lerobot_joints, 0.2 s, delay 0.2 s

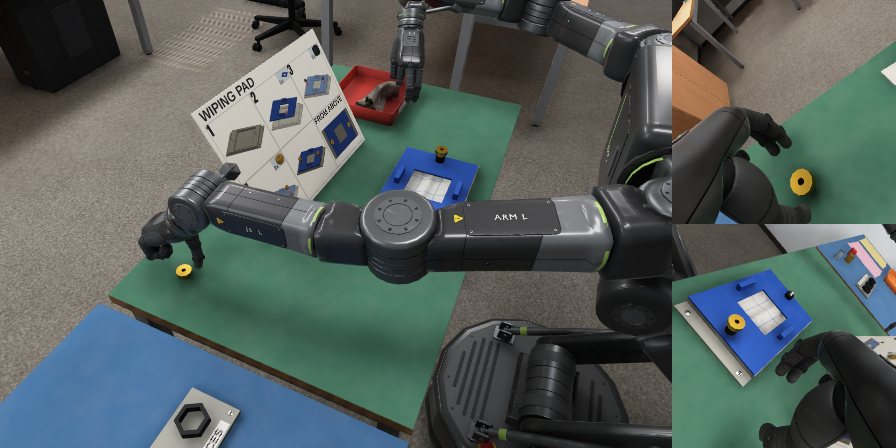R joints 91 48 -78 71 121 -94 -83, 514 -267 142, 0 0 -100, -32 95 0, 50, tips 15 14 124, 24 79 125, 7 79 125, -10 41 66, -22 39 59. L joints 88 24 -80 23 83 -49 -2, 752 346 54, -1 -1 -100, -100 0 0, 60, tips 15 -9 124, 24 -84 125, 6 -85 126, -10 -40 66, -22 -39 60. Torso joints 225. Base. Camera 250 753 720, 29 -64 -71, -91 -42 0
{"right_j1.pos": 91.1, "right_j2.pos": 48.3, "right_j3.pos": -77.6, "right_j4.pos": 71.1, "right_j5.pos": 120.8, "right_j6.pos": -93.8, "right_j7.pos": -83.1, "right_grip.pos": 52, "right_thumb_x.pos": 14.6, "right_thumb_y.pos": 13.9, "right_thumb_z.pos": 124.3, "right_index_x.pos": 23.5, "right_index_y.pos": 78.8, "right_index_z.pos": 125.1, "right_middle_x.pos": 6.9, "right_middle_y.pos": 79.5, "right_middle_z.pos": 124.9, "right_ring_x.pos": -9.5, "right_ring_y.pos": 40.6, "right_ring_z.pos": 66.2, "right_little_x.pos": -21.5, "right_little_y.pos": 39.4, "right_little_z.pos": 59.1, "left_j1.pos": 87.7, "left_j2.pos": 24.0, "left_j3.pos": -80.2, "left_j4.pos": 23.3, "left_j5.pos": 82.7, "left_j6.pos": -48.6, "left_j7.pos": -1.8, "left_grip.pos": 62, "left_thumb_x.pos": 15.0, "left_thumb_y.pos": -9.3, "left_thumb_z.pos": 124.0, "left_index_x.pos": 24.1, "left_index_y.pos": -83.9, "left_index_z.pos": 125.4, "left_middle_x.pos": 6.1, "left_middle_y.pos": -84.5, "left_middle_z.pos": 125.6, "left_ring_x.pos": -10.0, "left_ring_y.pos": -40.5, "left_ring_z.pos": 66.0, "left_little_x.pos": -21.6, "left_little_y.pos": -38.7, "left_little_z.pos": 59.6, "t1.pos": 224.6, "forward.pos": 0.0, "left.pos": 0.0, "turn_left.pos": 0.0}

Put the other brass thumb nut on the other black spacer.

{"right_j1.pos": 91.1, "right_j2.pos": 47.9, "right_j3.pos": -77.5, "right_j4.pos": 70.4, "right_j5.pos": 121.0, "right_j6.pos": -94.4, "right_j7.pos": -84.0, "right_grip.pos": 53, "right_thumb_x.pos": 14.7, "right_thumb_y.pos": 14.0, "right_thumb_z.pos": 124.3, "right_index_x.pos": 23.5, "right_index_y.pos": 78.7, "right_index_z.pos": 125.1, "right_middle_x.pos": 6.9, "right_middle_y.pos": 79.5, "right_middle_z.pos": 124.9, "right_ring_x.pos": -9.5, "right_ring_y.pos": 40.6, "right_ring_z.pos": 66.4, "right_little_x.pos": -21.4, "right_little_y.pos": 39.3, "right_little_z.pos": 58.8, "left_j1.pos": 87.2, "left_j2.pos": 20.9, "left_j3.pos": -78.6, "left_j4.pos": 16.6, "left_j5.pos": 84.0, "left_j6.pos": -47.4, "left_j7.pos": -6.5, "left_grip.pos": 63, "left_thumb_x.pos": 15.0, "left_thumb_y.pos": -9.4, "left_thumb_z.pos": 124.0, "left_index_x.pos": 24.1, "left_index_y.pos": -84.1, "left_index_z.pos": 125.4, "left_middle_x.pos": 6.0, "left_middle_y.pos": -83.9, "left_middle_z.pos": 125.6, "left_ring_x.pos": -10.1, "left_ring_y.pos": -40.5, "left_ring_z.pos": 66.0, "left_little_x.pos": -21.3, "left_little_y.pos": -38.7, "left_little_z.pos": 59.6, "t1.pos": 224.6, "forward.pos": 0.0, "left.pos": 0.0, "turn_left.pos": 0.0}
